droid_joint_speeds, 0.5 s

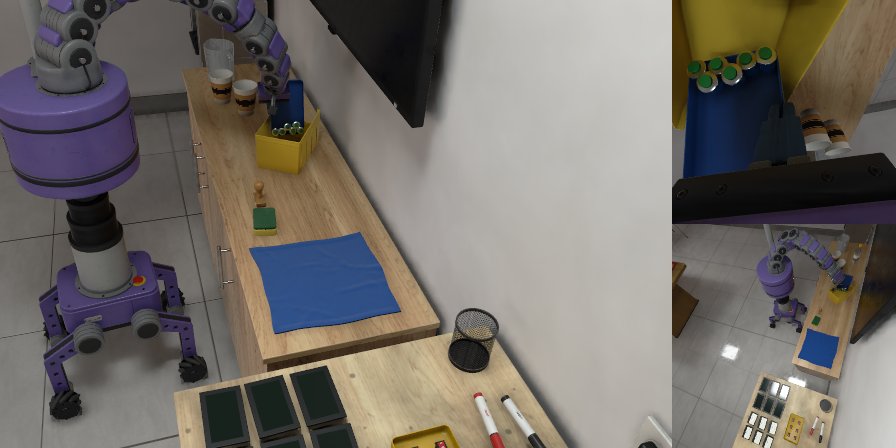R joints -26 22 30 16 12 17 -118, 606 61 1, 8 51 -86, -99 17 1, 2. Torso joints 201. Base. Camera 44 -1683 966, 33 71 -62, 92 -39 5

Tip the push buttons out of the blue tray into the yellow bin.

[0.24, 0.17, -0.02, -0.08, 0.90, 0.28, -0.74, 1.00, 0.001, 0.000, 0.000, 0.000]
